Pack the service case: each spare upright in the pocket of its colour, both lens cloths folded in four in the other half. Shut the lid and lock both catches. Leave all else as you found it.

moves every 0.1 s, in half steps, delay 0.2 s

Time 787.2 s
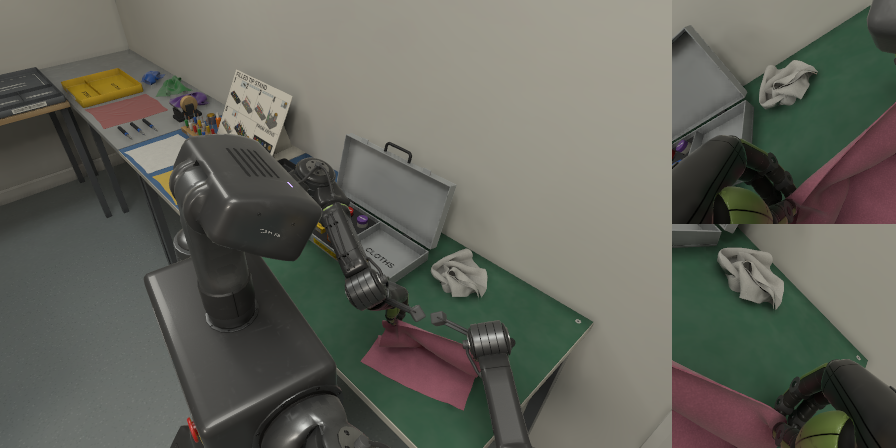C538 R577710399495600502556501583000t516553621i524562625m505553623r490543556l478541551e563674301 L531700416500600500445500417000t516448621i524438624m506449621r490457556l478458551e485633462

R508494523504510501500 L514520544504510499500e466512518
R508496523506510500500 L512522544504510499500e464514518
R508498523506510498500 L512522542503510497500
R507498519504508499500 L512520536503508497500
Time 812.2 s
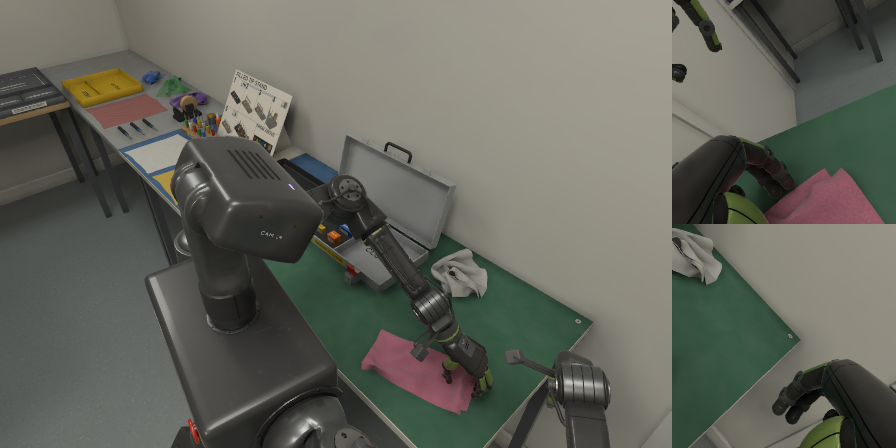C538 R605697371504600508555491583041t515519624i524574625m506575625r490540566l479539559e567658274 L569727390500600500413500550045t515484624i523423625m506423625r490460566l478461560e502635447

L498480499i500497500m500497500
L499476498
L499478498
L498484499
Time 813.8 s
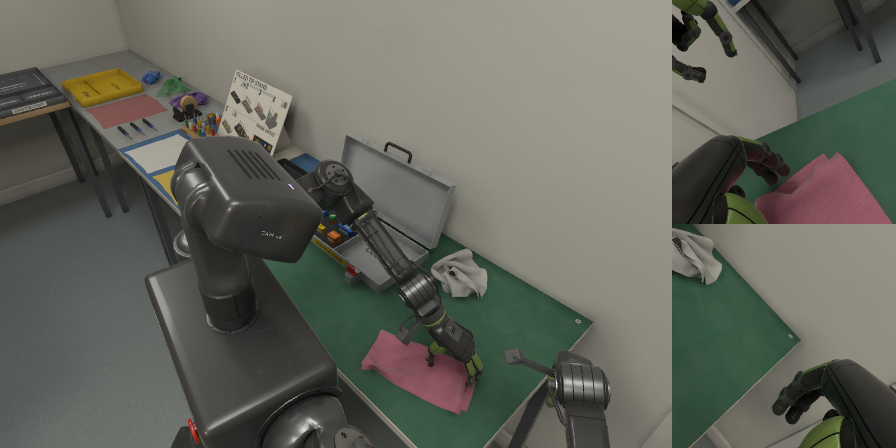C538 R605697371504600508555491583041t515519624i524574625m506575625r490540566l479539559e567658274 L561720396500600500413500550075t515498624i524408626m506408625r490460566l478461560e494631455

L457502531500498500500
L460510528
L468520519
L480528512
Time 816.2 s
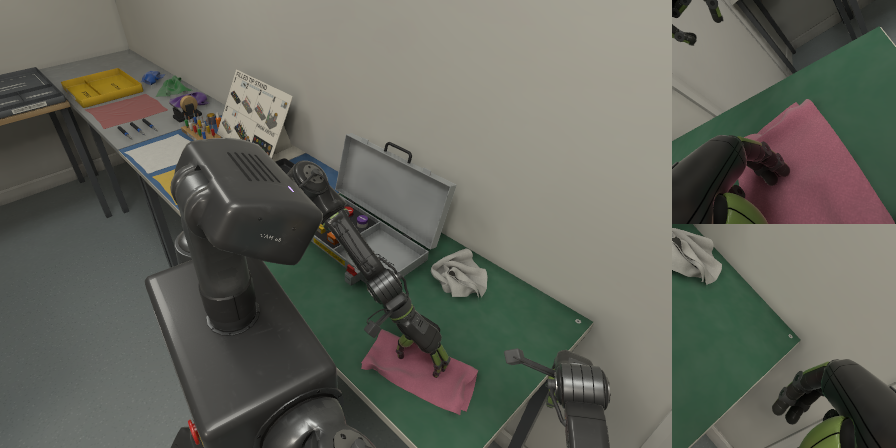C538 R605697371504600508555491583041t515519624i524574625m506575625r490540566l479539559e567658274 L547728406501600500413501549075t515499624i524408626m506409625r490460566l478461560e481637464

hold
Lt500499501
Lt500498501
Lm500498501
L494508502
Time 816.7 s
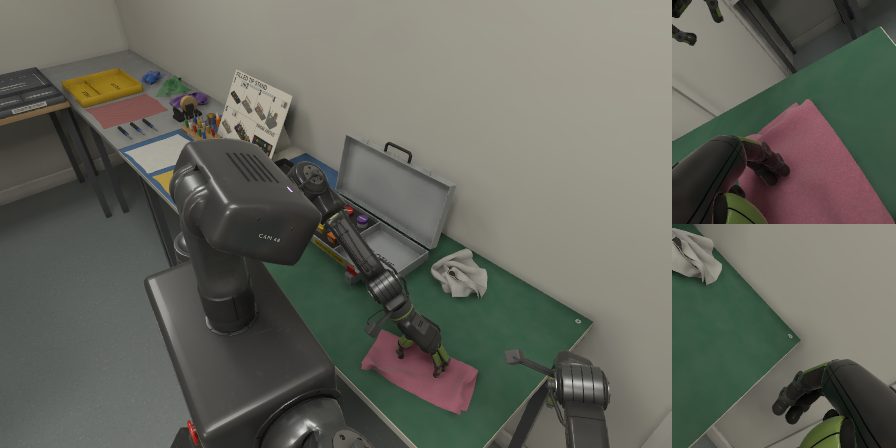C538 R605697371504600508555491583041t515519624i524574625m506575625r490540566l479539559e567658274 L547728406501600500413501549076t515499624i524409626m507409625r490460566l478461560e481637464

Lt499498500
Lt499498500
Lm499498500
Lt500489500i500511500m500510500
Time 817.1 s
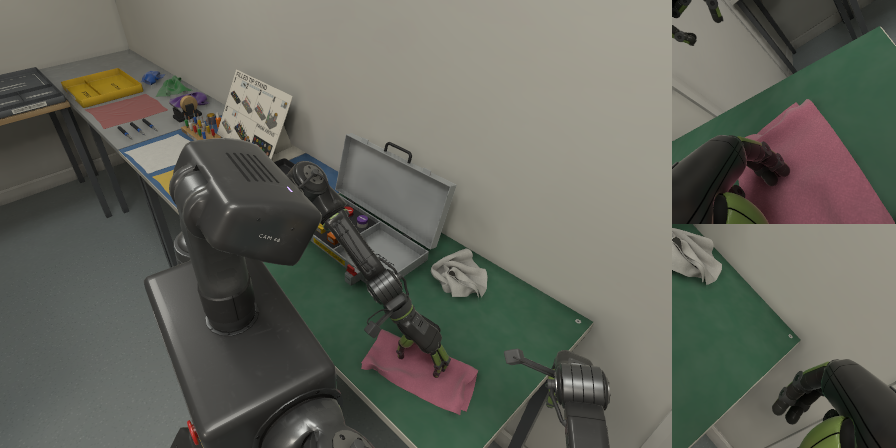C538 R605697371505600508555491583041t515519624i524574625m506575625r490540566l479539559e567658274 L547728406501600500413501549075t515499625i524408626m507409625r490460566l478461560e481637464

Lt500488500m500511500
Lt500492500
L494506502t501487500m500505499r500500499l501500499
Lt501474498i499510499m500510498r500500497l501500497
Lt502464494i499515498m499514497
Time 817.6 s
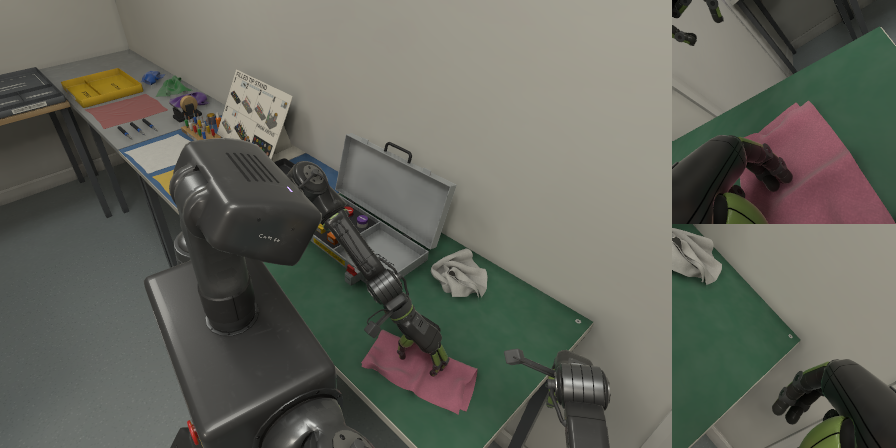C538 R605697371504600508555491583041t515519624i524574625m506575625r490540566l479539559e567658274 L547728406501600500413501549063t515495624i524417626m506417625r490460566l478461560e481637464

Lt502467493i499516497m499513497r500500497l501500497
Lt502482496i500511499m500510499r500500497l501499497
Lt500500501m500505501r500500497
L494506502t499507504i500504501r500500497l500500498
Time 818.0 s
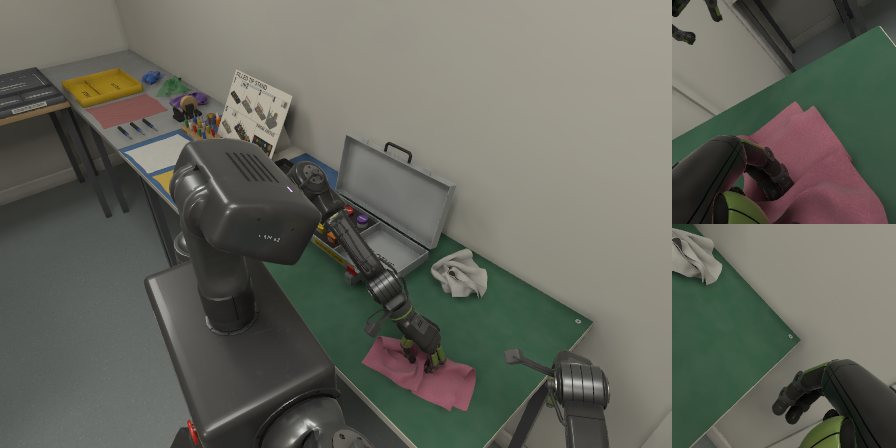C538 R605697371504600508555491583041t515519624i524574625m506575625r490540566l479539559e567658274 L547728406500600500413500549018t516463620i523430624m506431622r490460563l479461557e481637464

Lt499508503m500501501r500499497l500500498
L492508502501500502500m500501501
Lt500504501l500499499
Lt500504501m500500501r499499500l500499500
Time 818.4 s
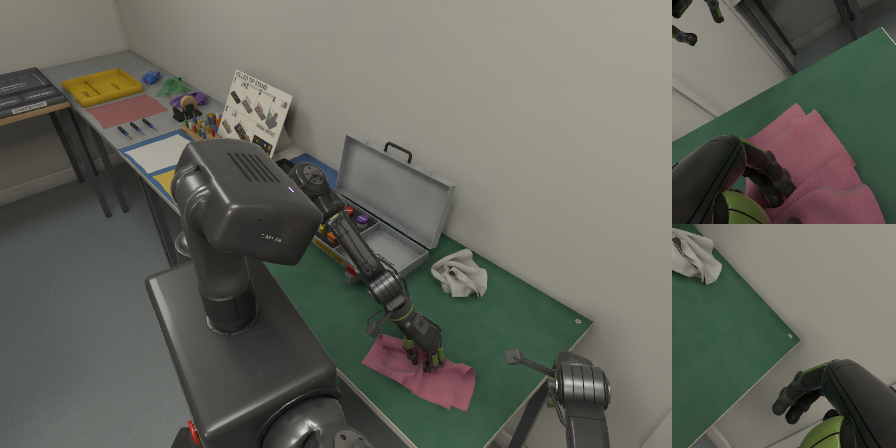C538 R605697371504600508555491583041t515519624i524574625m506575625r490540566l479539559e567658274 L547728406501600499413501549015t516465622i523434624m506436623r490460559l479461553e481638464

L492510502i501501501r499499502l500500502
Lt499504502r500500503l500500503
Lr500500503
Lr500500503l501501502
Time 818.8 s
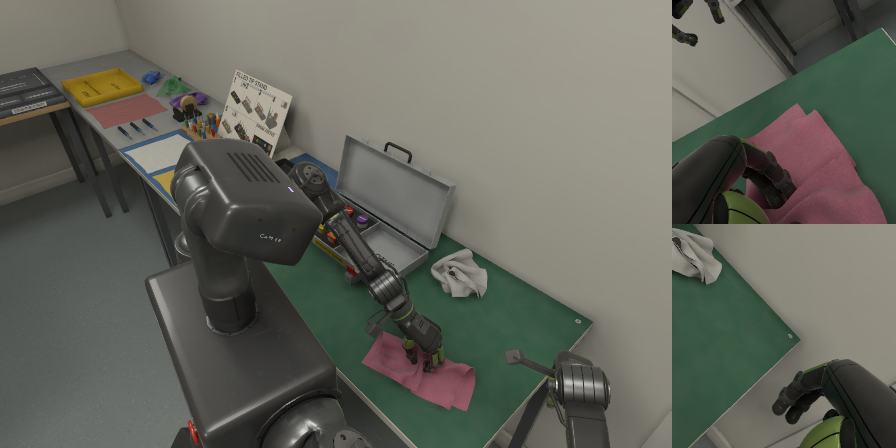C538 R605697371504600508555491583041t515519624i524574625m506575625r490540566l479539559e567658274 L548728406501600499413502549018t516468623i523435625m506436624r490459559l478460554e481638464

Li500501500l501501502
Lm500501501r500500502
Lt499506501i500499500m501498501l500500501
L490510501t499516501i501488501m501487501r500500502l500500502
L490508503t499527501i501476501m500479501
L492508502t500529500i500475500m500476500r500500502
Lt500526499i500476499m500478499r500501501l500500501
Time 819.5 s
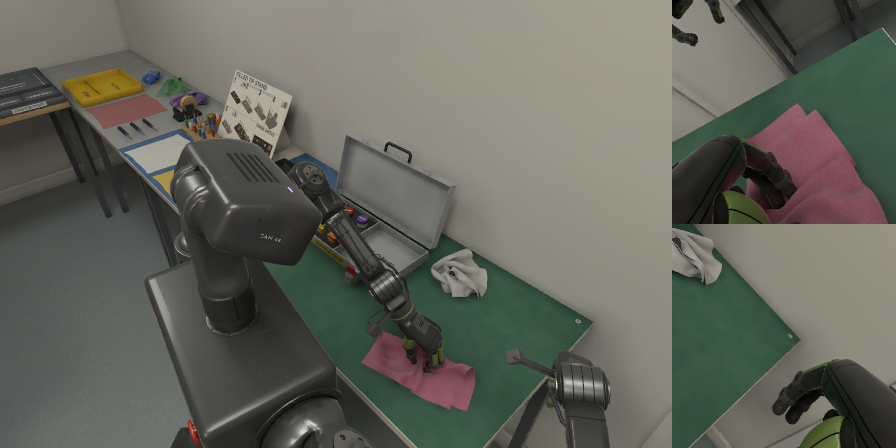C538 R605697371504600508555491583041t515519624i524574625m506575625r490540566l479539559e567658274 L548728406501600499413501549018t516468624i523435625m506435625r490459564l479461558e481637464

Lt501520498i500484497m500483498
Lt501517498i500495499m500488498
Lt501515498i500501500m500494499
Li500504501m500498500
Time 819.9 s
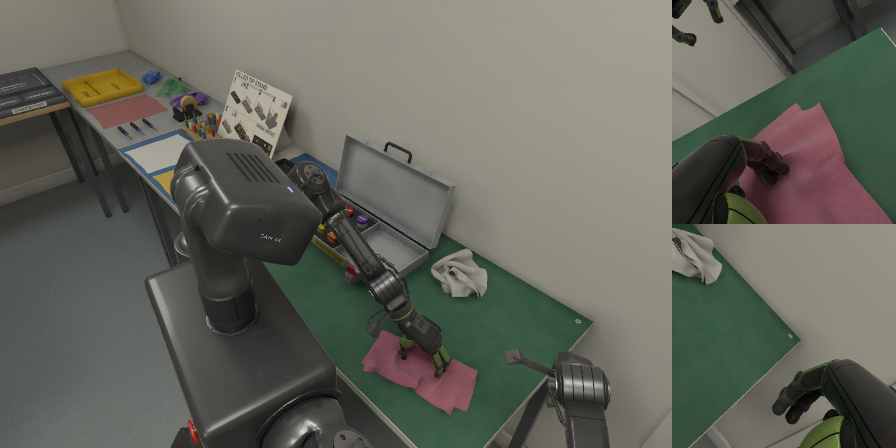C538 R605697371504600508555491583041t515519624i524574625m506575625r490540566l479539559e567658274 L547728406500600500413501550075t514495624i524405625m506405625r490460566l478461560e481637464

L492504502t501503500i500504501m500499501
Lt500491502i500506501m500504502l501500499
Lt500485502i500508501m500508501r500500497l501500497
L494504502t501480501i499510501m500511501
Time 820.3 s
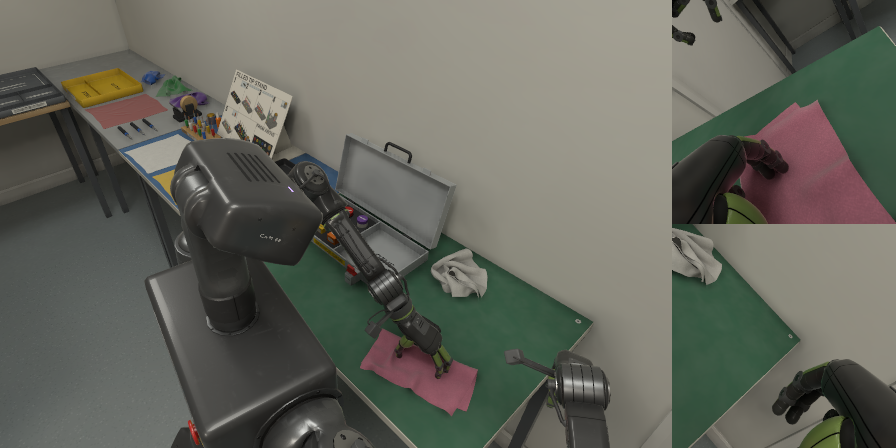C538 R605697371504600508555491583041t515519624i524574625m506575625r490540566l479539559e567658274 L547728406500600500413501550087t515505623i524405625m506401624r490460566l478461560e481637464

L494504502t501481500r500500497l501500497
L496504501t501487500r500500497l501500498
L496504501t501493500i500505500m500504500l500500498
L496502501m500504500r500500497l500500498
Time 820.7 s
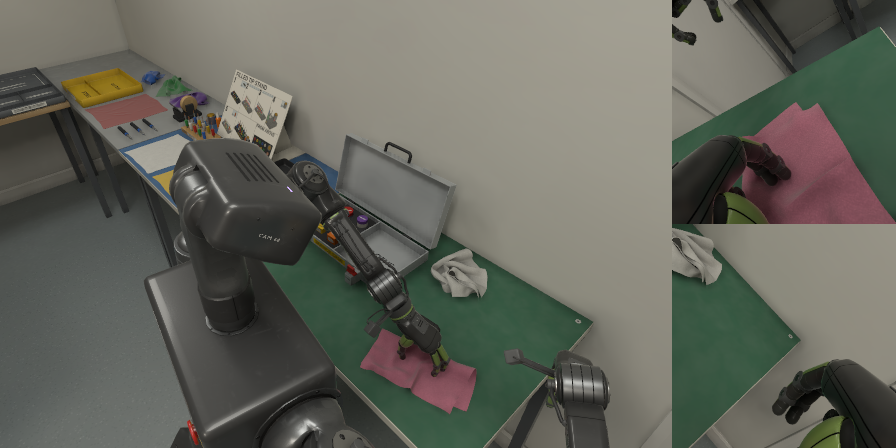C538 R605697371505600508555491583041t515519624i524574625m506575625r490540566l479539559e567658274 L547728406500600500413500549065t515492625i523413626m506410625r490460563l479461556e481637464

Lt500498500m500503500r500499498l500499498
hold
Lt500500499r500498500l500499501
Lr500499502l500500502
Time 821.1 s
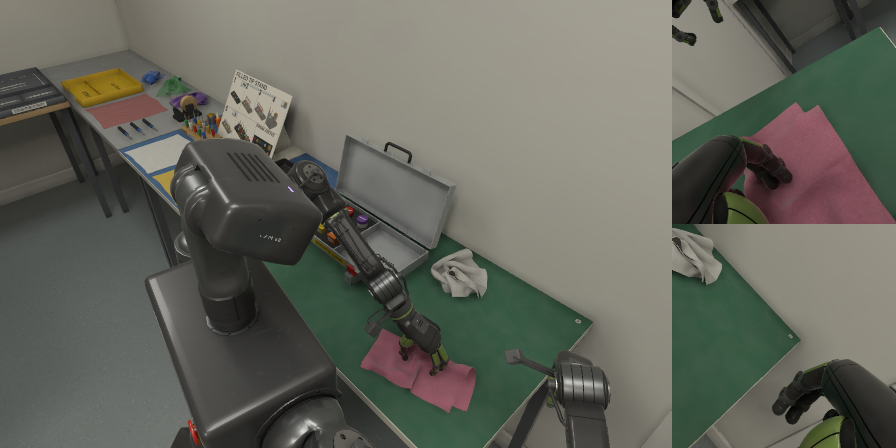C538 R605697371504600508555491583041t515519624i524574625m506575625r490540566l479539559e567658274 L547728406500600500413500549058t515488625i523417626m506413625r490460559l479460553e481637464

Lr500500503l500501502
Li500502499l500501502
Lr499500502l500500502
Lm500501500r499500502
Ll501500502
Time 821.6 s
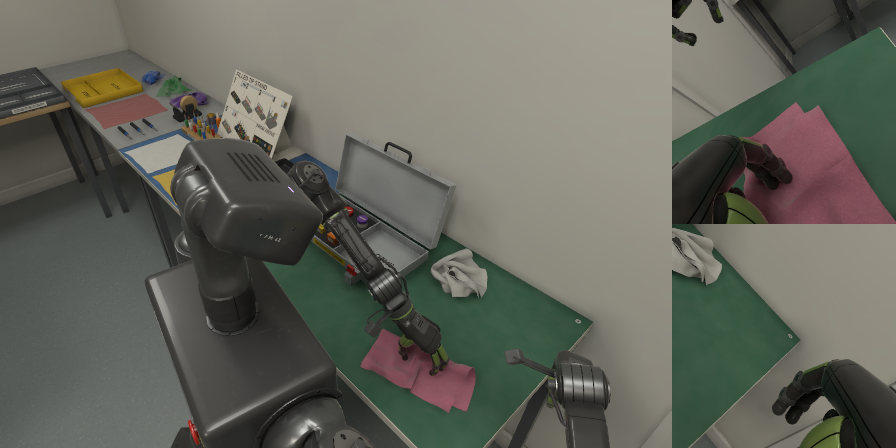C538 R605697371504600508555491583041t515519624i524574625m506575625r490540566l479539559e567658274 L547728406501600500413501549058t515488624i523418625m506414625r490459562l478460556e481637464

Lm500502500
L498500499t500502501i501499501m500500501r500500501
Lt500511502i500492502m500492501r500500501
L499500498t500518500i500483501m500483500r500500502l500500501
L501502498t500521498i500482499m500481500
L501502498t500517496i500486497m500485498
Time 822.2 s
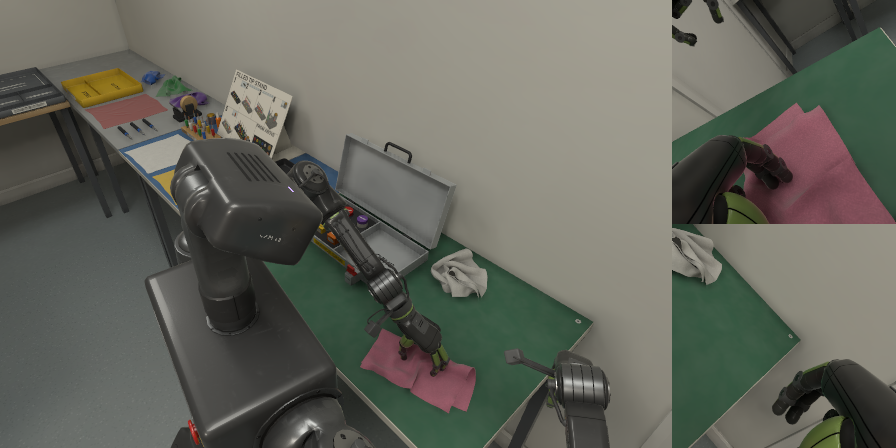C538 R605697371504600508555491583041t515519624i524574625m506575625r490540566l479539559e567658274 L547727406500600500413501549068t515495626i524413627m506410626r490459565l479460558e481637464

L501502498t500512496i500489496m500490498
Lt501509497i500495499m500493499
L499498498i500499500
L501498498
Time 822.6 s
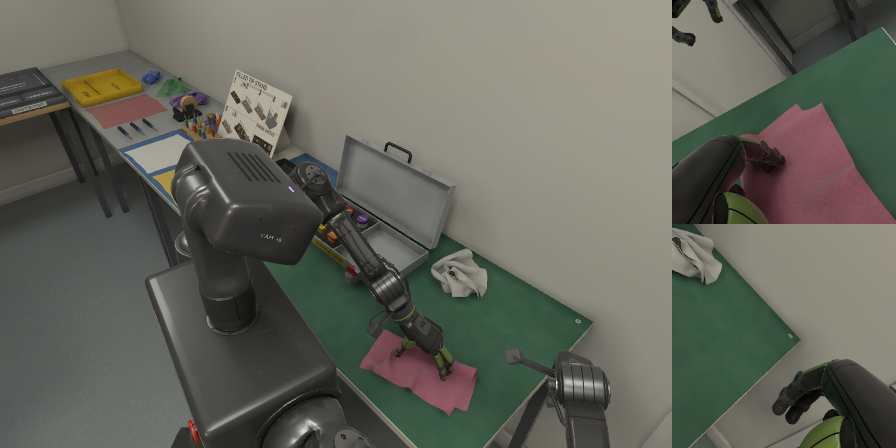C538 R605697371504600508555491583041t515519624i524574625m506575625r490540566l479539559e567658274 L548728405500600500413500549096t515513622i524394623m506392624r490459566l479460559e482637463

L503498497t500502499m500499500
Lt500500499m500502500
L501500498t500497501
L501502498t500495502m500503500
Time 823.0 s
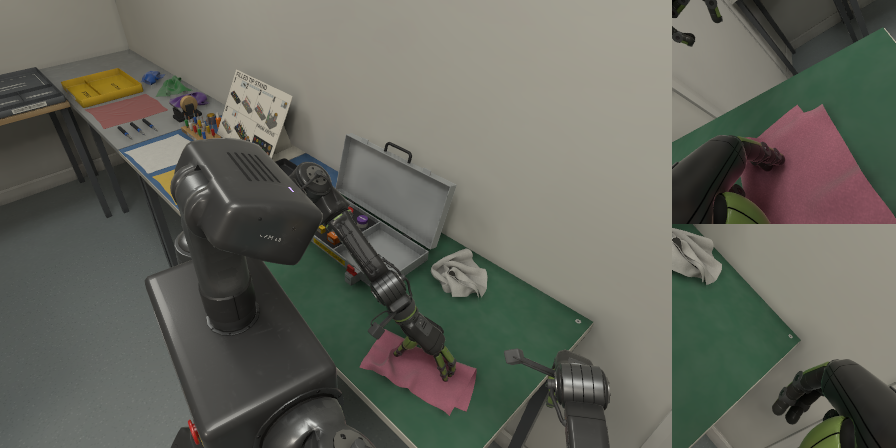C538 R605697371504600508555491583041t515519624i524574625m506575625r490540566l479539559e567658274 L549728405500600500413500549096t515518621i524394624m506389625r490459566l479460559e483637463

hold
Lt500498501m499502501
hold
Lt500499500
Lm500502501
hold
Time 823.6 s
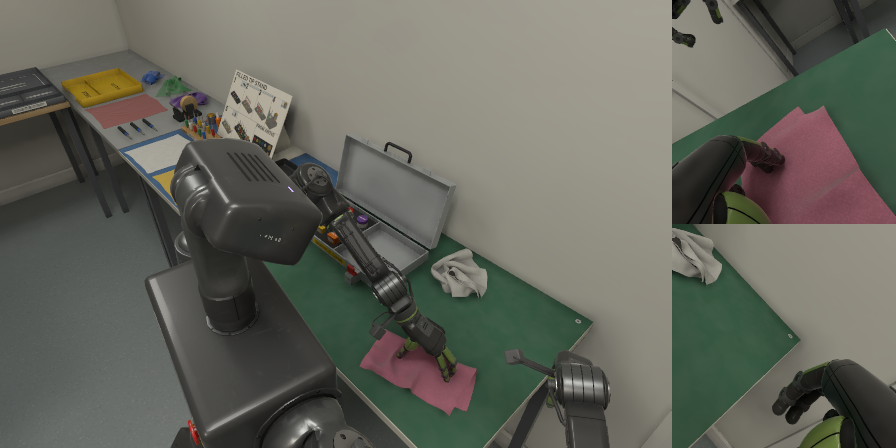C538 R605697371504600508555491583041t515519624i524574625m506575625r490540566l479539559e567658274 L549728404501600500413501549096t515513623i524394624m506392625r490459566l479460559e483638462

Lm500502501
hold
L496504501
Lm499502500
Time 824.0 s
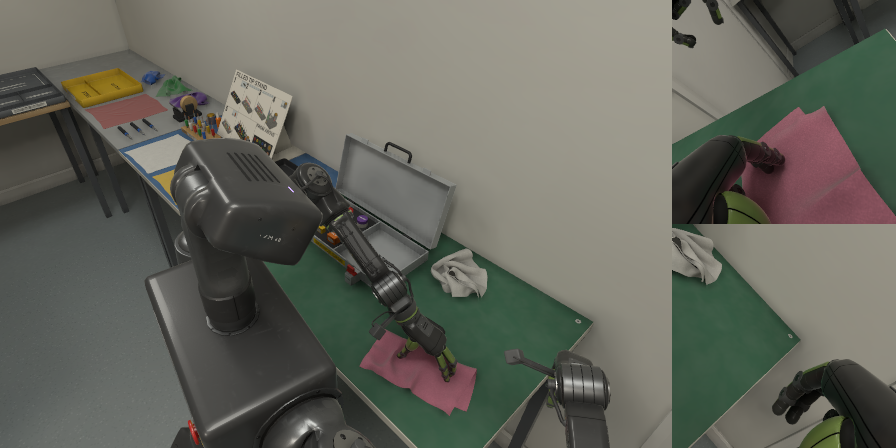C538 R605697371504600508555491583041t515519624i524574625m506575625r490540566l479539559e567658274 L550728404501600499413501549096t515512623i524394624m506393625r490459566l479460559e483638462

hold
Lm499503500
L496502501
Lm500503501
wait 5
L496494501t500494502i500503501m500505501
L496488499t500485502i500515501m500513500
L495482497501500502500
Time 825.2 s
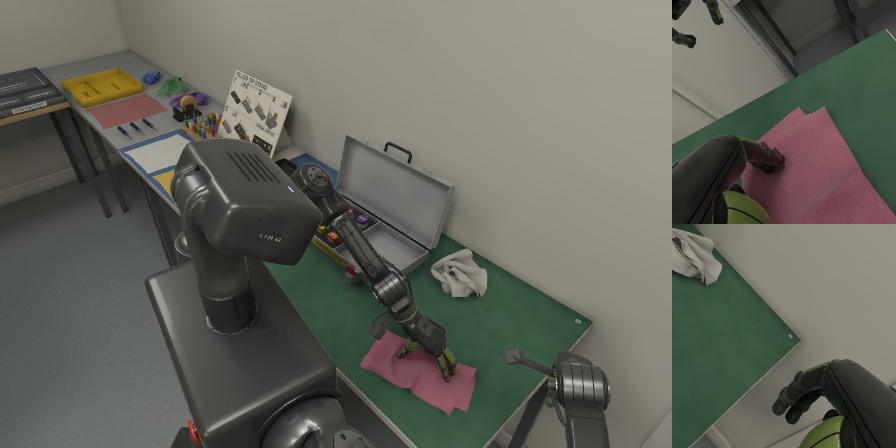C538 R605697371504600508555491583041t515519624i524574625m506575625r490540566l479539559e567658274 L550728404501600499413501549096t515513622i524394624m506393625r490459566l479460559e483638462

L492478492501500502500i500505500m500504500
L487482485t499500499i500499500m500501500
L483490478t500496501i500507501m500508500r500500499l500500499
L480496474t500500499i500503500m500504500r500501500l500501500
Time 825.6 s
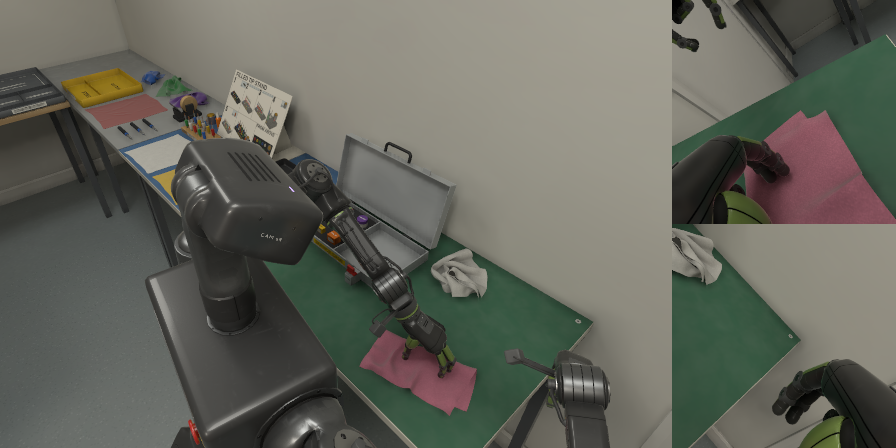C538 R605697371504600508555491583041t515519624i524574625m506575625r490540566l479539559e567658274 L549725404500600500413500549076t516497626i524408625m506405625r490459566l479460559e483635463

L478500473t500492500i500503500m500503500r500500499l501500500
L479502475t500481498i499507500m500506499r500500497l501500498
L481504478t500502500i500499500m500501500r500500501l500500501
L487508485t500509499i500496499m500497500l500500501
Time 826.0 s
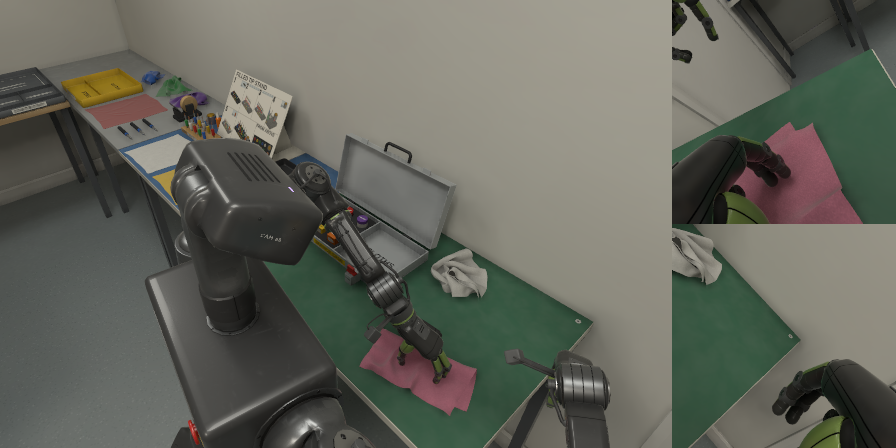C538 R605697371504600508555491583041t515519624i524574625m506575625r490540566l479539559e567658274 L545724398499600500413500549069t515495625i524411626m506410625r490460565l478461559e482638463

L492514492
L495514497i500498500
L498512501
hold
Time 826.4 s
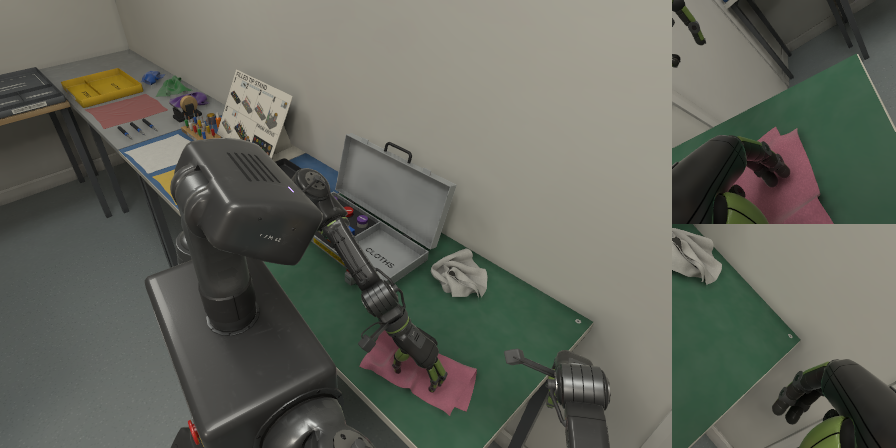C538 R605697371504600508555491583041t515519624i524574625m506575625r490540566l479539559e567658274 L543726395499600500413499549071t515496625i523410625m506410625r490460566l478461559e482642462

hold
Li500499500
Lm500499501
Lm500498501
hold
L498500501502500501500t499500500i501499500
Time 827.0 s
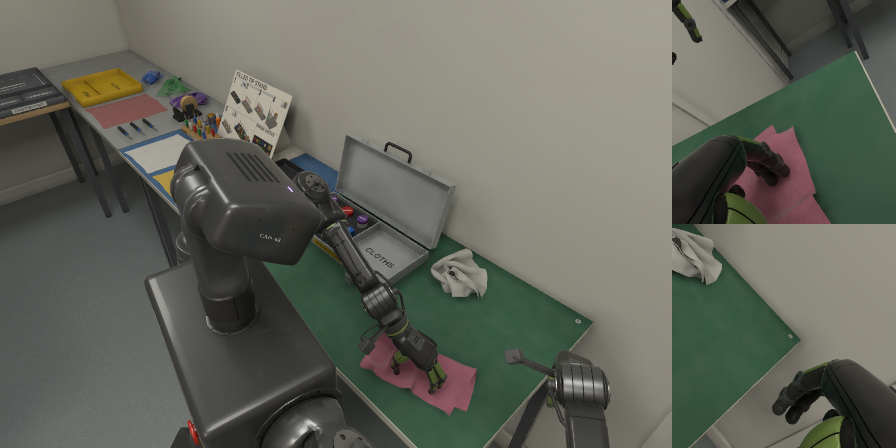C538 R605697371504600508555491583041t515519624i524574625m506575625r490540566l479539559e567658274 L543727395500600500413500549073t515498624i523409626m507410625r490460566l479461559e482643462

hold
Lm499498500
hold
Lm499497500
hold
Li500499499
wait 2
Lt500505500i499495500m500492500
L499500498t501514499i499488500m499480499
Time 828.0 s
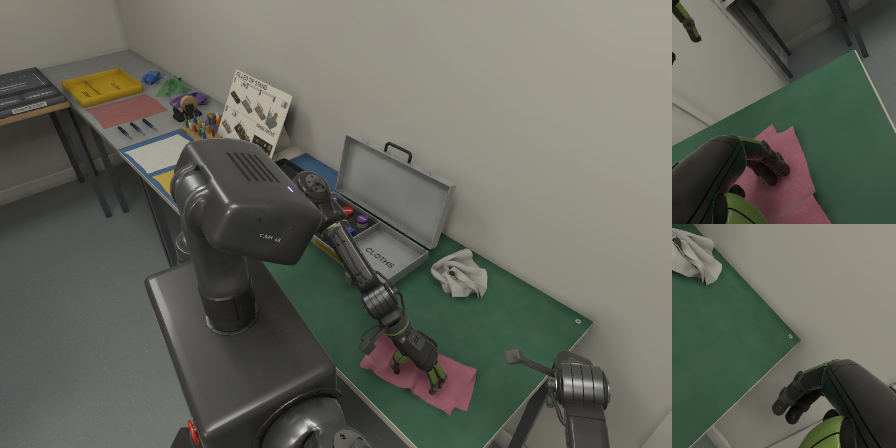C538 R605697371504600508555491583041t515519624i524574625m506575625r490540566l479539559e567658274 L543727395499600500413499550074t515498624i524408625m506409625r490460566l479461559e482643462

L501500498i500490500m499478499
L503500497t500508499m500482498
L503498497i500497499
L501498498m501500500
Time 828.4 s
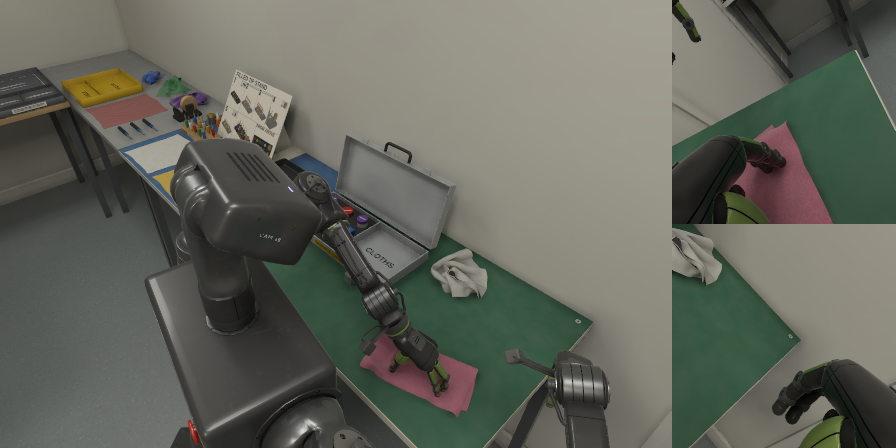C538 R605697371504600508555491583041t515519624i524574625m506575625r490540566l479539559e567658274 L543728395499600500413499549096t515511623i524397625m505389625r490460566l479461559e482643462

L501500498i500497499m500508501
L501500498i500499500m500509501
L501500498m500507501
L502500499m500505501
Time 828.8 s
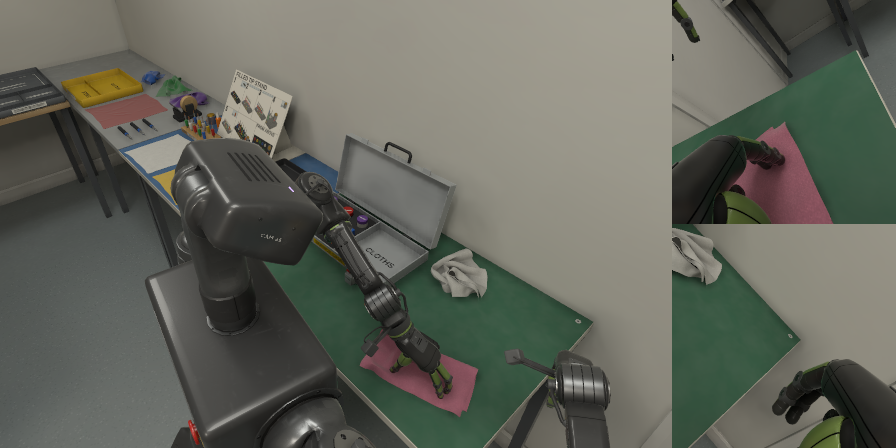C538 R605697371504600508555491583041t515519624i524574625m506575625r490540566l479539559e567658274 L544728394499600501413499550096t515512623i524394624m506388624r490460566l479461559e483643461

L502500499m500505501
Lm500504501
hold
L498502501m500503501
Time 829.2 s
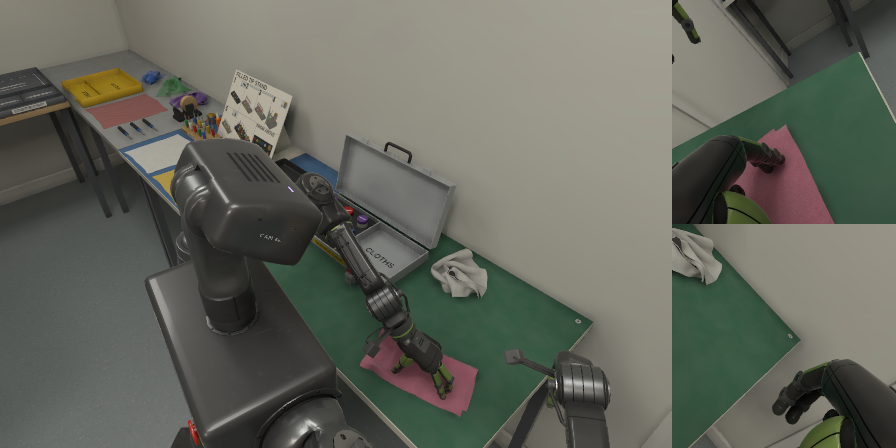C538 R605697371504600508555491583041t515519624i524574625m506575625r490540566l479539559e567658274 L545728394499600500413499550096t515512623i524394624m506393625r490460566l479461559e484643461

hold
Lm500503502
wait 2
Lm499502501
hold
L497502503m499502500
L499502504
L502500508
L502500508m499501500
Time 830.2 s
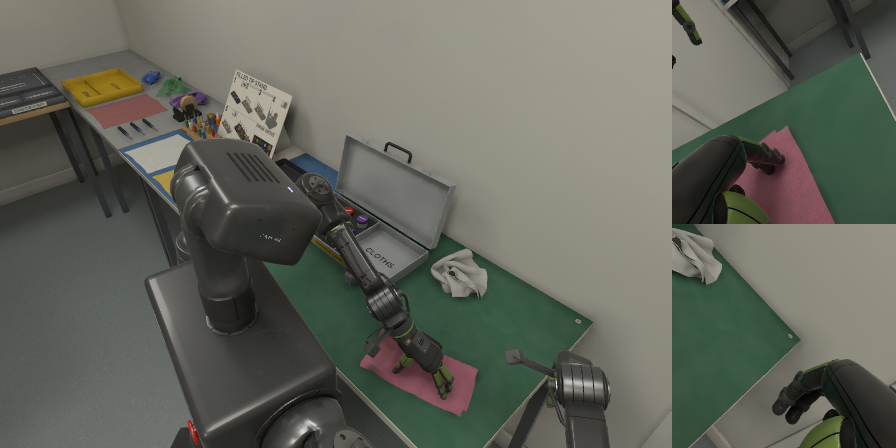C538 R605697371504600508555491583041t515519624i524574625m506575625r490540566l479539559e567658274 L546727394500600500413500550096t515512623i524394624m507394626r490460566l479461559e484643461

L502500508
L502500508
L502500508m499500500
L502500508
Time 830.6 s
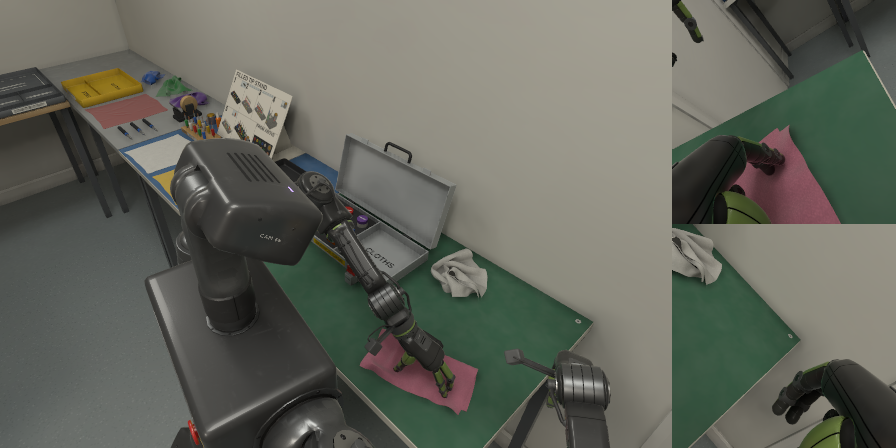C538 R605697371504600508555491583041t515519624i524574625m506575625r490540566l479539559e567658274 L546727395499600500413499550096t515512623i524394624m507395625r490460566l479461559e484642461

L502500506m498499500
L502500506
L501500504
hold
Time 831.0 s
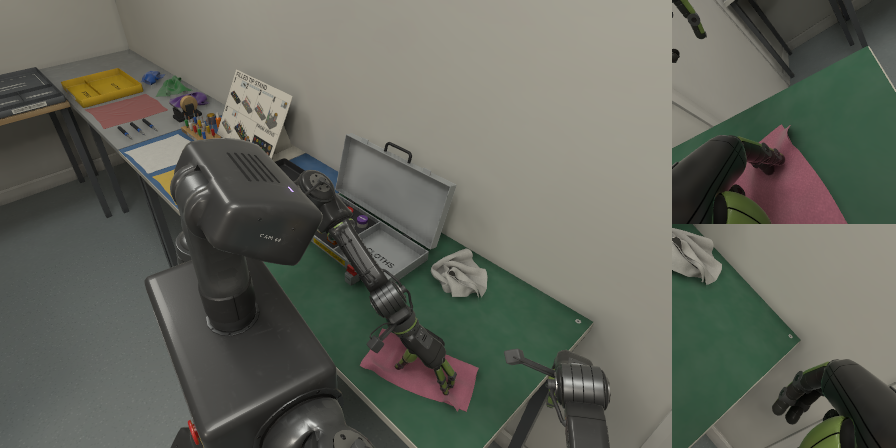C538 R605697371504600508555491583041t515519624i524574625m506575625r490540566l479539559e567658274 L547728396499600500413499550096t515512623i524394624m506395625r490460566l479461559e485641461

hold
R489500513t501503500i500498500m500499500 L498484501t500486501i500515501m500512500
R477502529t501513498i499493499m500494499r500500499l500500499 L496466501500498500500m501512500
R465506545t500504500i500498500m500498500r499500500l501500500 L486452508500496500500t501487501i500513500m501512500
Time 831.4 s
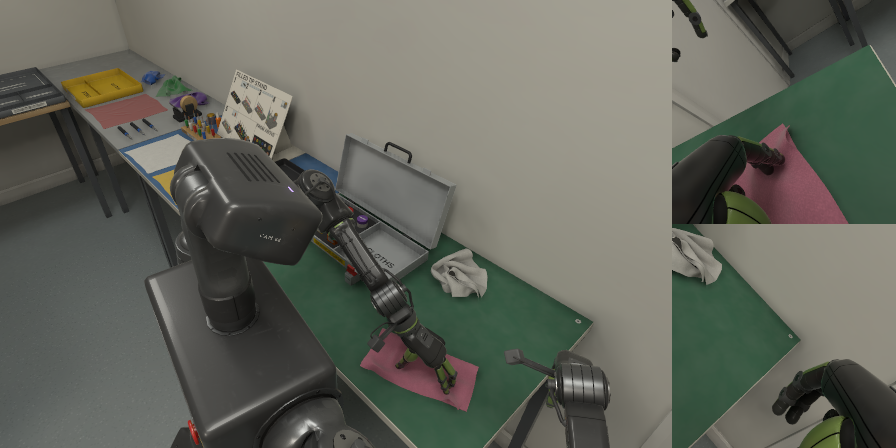C538 R605697371504600508555491583041t515519624i524574625m506575625r490540566l479539559e567658274 L548728397499600500413499550096t515512623i524394624m506394625r490460566l479461559e485641461

R457510553498500499500t501513497i499493499m500493498r500500498l500501499 L471448516500492500500i500512500m500512500
R448516558496498501500t500497500i500501500m500500501r500500501l500500501 L457446526500488500500i500511500m500512500
R445520555494496502500t500506499i500497499m500496499r500500499l500500499 L448450531500486500500t500498498i500505500m500510500
R444524553494496502500t499494502i501502501m500501501r500500501l500500501 L443454534500484500500t499491499i500503500m500505500
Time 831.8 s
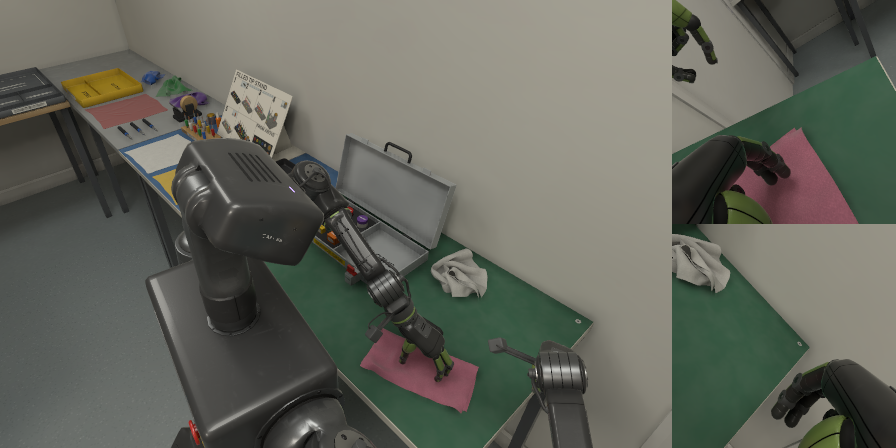C538 R599699379504600507555492583027t515528624i523569625m506570625r490540565l479539559e568661281 L545719399499600501412499547069t515495626i524413625m506410625r490460566l479461559e481636464

R442526553496496501500 L443454534500484500500t500498500i500502500m500501500e433476527
R442526551497496503500 L443454534498484501500t500488500i500508500m500507499r500500498l500500499e430472524
R445526548495496504500t500498500 L445454534500484500500t500497500i500501500m500502500r500500499l501500500e429476520
R450522545 L450460528500486500500t500486499i500505500m500506499r500500498l501500499e431480515
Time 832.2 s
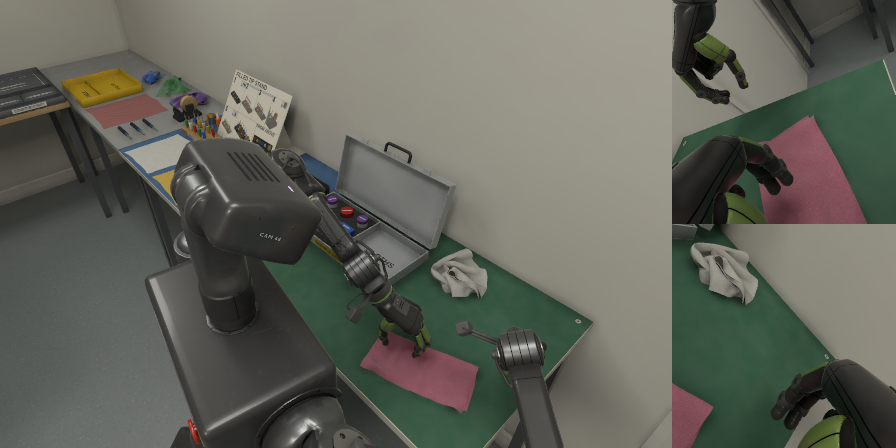C538 R589704389503600504553495585026t515528624i524569625m506568625r490540565l479539559e568666292 L535710405500600501407499538056t515491624i524420625m506419625r490460566l479461559e466631470

R459518538496496501500 L459466524500488500500t500501500i500497500m500497500r500500501l500500501e443482510
R468514527 L469474517500490500500t500502500
R478508519498498501500 L478480510l500500501
R488504508 L489490505501498502500
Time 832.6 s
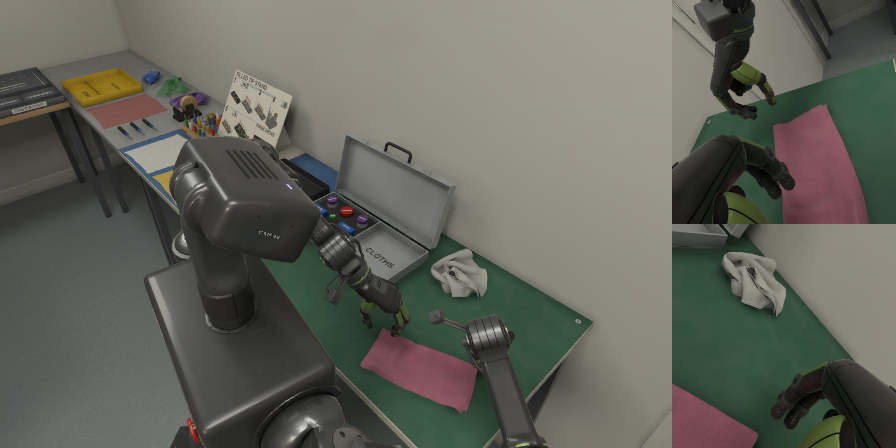C538 R576710400501600500550500586030t515524624i524569626m506569625r490540566l478539560e566670302 L523700413500600500403500526042t515481624i524424625m506424625r490460565l479461559e451627474

L496496499
L499498498
hold
hold
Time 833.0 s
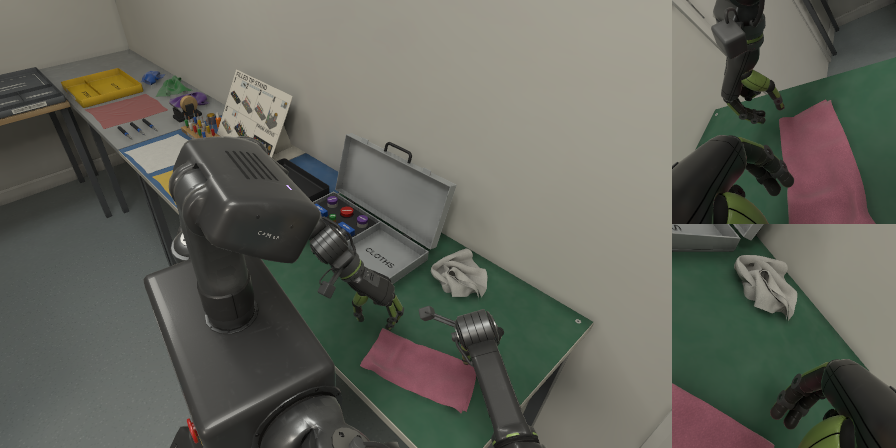C538 R573711403500600499550501587030t515524624i524569626m506569625r490540566l478539560e566671306 L521698415500600500403500523050t515485624i524421625m506421625r490460566l478461560e447626474

hold
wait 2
R501498496
hold
hold
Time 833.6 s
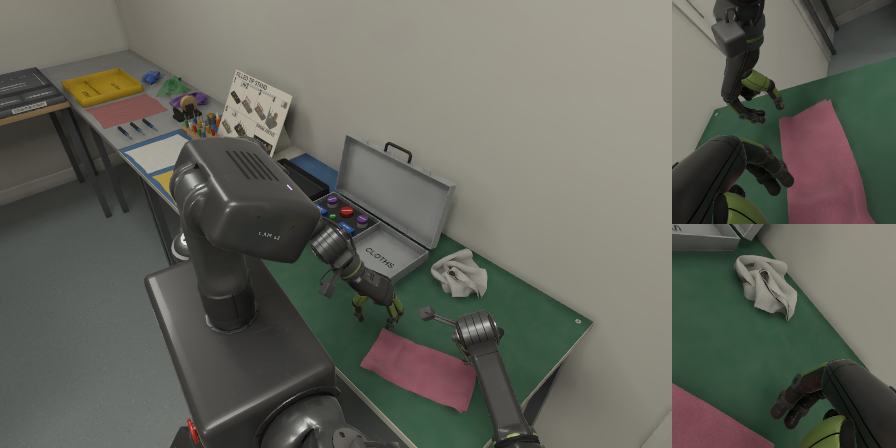C538 R573711403500600499549501587030t515524624i524569626m506569625r490540566l478539560e566671306 L521698415500600500403500523050t515485624i524421625m506421625r490460566l478461560e447626474

hold
R498506501
R499514502
R497524503
R497530503
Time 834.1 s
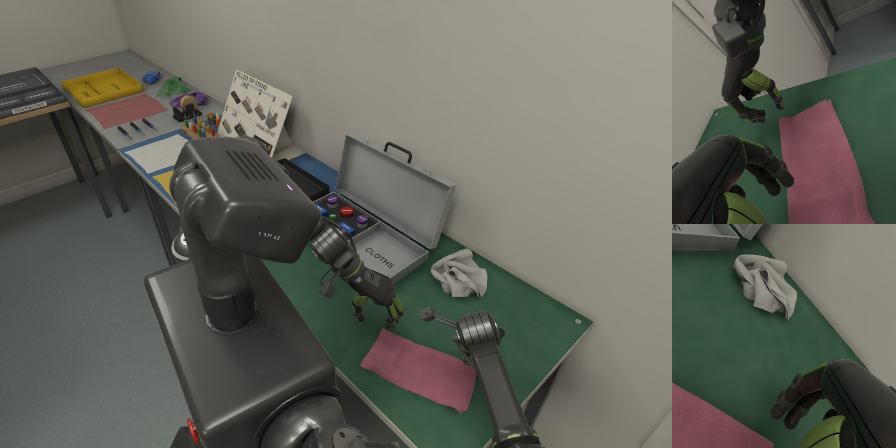C538 R573712403500600499550501587030t515524624i524569626m506569625r490540566l478539560e566671305 L521698414500600500403500523050t515485624i524421625m506421625r490460566l478461560e447626474

R497536505502500499500
R497536505
R497532505e487520506
R497526503
